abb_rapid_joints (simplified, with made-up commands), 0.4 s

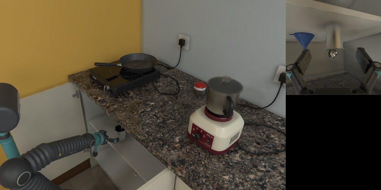R joints -22 -26 145 2 6 -2, 433 152 628, 76 31 -57, -38 93 0, 96. Torso joints 58. Camera -47 -726 1561, 54 65 -54, 77 -64 1
MoveAbsJ [-22.0,-25.7,144.5,1.8,5.9,-1.9], v10, fine, tool0;
g_MoveTo 96.0;
Set_torso [58.2];

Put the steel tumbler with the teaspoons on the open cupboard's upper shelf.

MoveAbsJ [-22.1,-26.8,144.6,1.9,7.2,-2.0], v20, fine, tool0;
